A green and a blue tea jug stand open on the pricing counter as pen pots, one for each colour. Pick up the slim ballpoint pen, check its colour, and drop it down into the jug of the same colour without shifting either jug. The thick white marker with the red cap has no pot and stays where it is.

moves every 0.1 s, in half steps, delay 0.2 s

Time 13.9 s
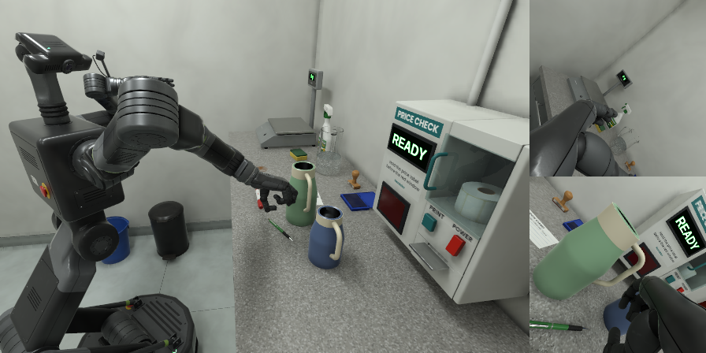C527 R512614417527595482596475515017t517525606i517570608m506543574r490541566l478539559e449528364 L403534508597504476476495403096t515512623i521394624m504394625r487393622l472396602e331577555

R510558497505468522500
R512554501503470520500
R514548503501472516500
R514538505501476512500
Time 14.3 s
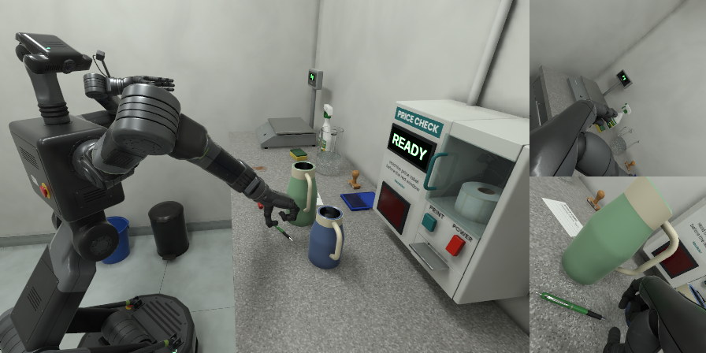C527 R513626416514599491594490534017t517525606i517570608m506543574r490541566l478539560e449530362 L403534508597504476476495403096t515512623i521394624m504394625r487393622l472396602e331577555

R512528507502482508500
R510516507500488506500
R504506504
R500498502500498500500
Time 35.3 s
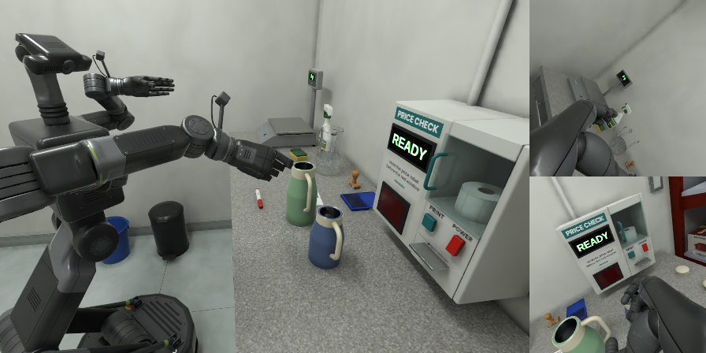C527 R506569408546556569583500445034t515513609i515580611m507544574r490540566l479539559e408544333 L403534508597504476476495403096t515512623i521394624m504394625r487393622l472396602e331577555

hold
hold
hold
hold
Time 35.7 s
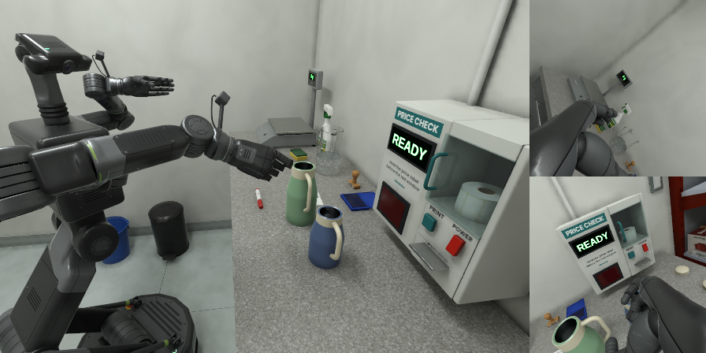C527 R506569408546556569583500445034t515513609i515580611m507544574r490540566l479539559e408544333 L403534508597504476476495403096t515512623i521394624m504394625r487393622l472396602e331577555

hold
hold
hold
hold
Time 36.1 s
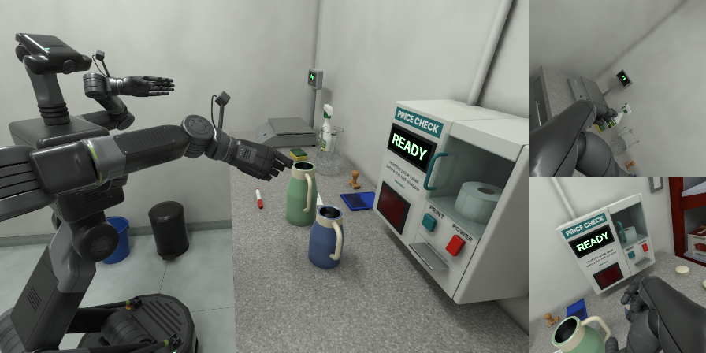C527 R506569408546556569583500445034t515513609i515580611m507544574r490540566l479539559e408544333 L403534508597504476476495403096t515512623i521394624m504394625r487393622l472396602e331577555

hold
hold
hold
hold
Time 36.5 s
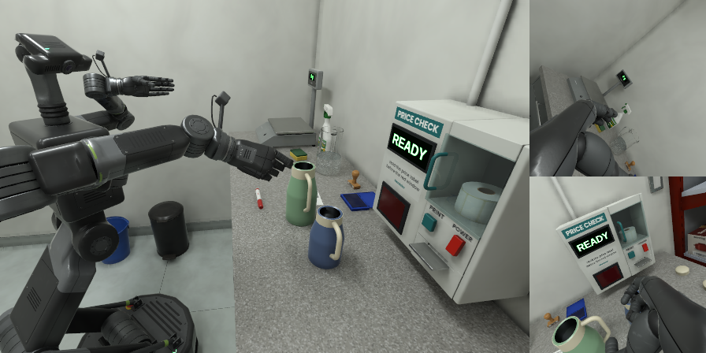C527 R506569408546556569583500445034t515513609i515580611m507544574r490540566l479539559e408544333 L403534508597504476476495403096t515512623i521394624m504394625r487393622l472396602e331577555

done
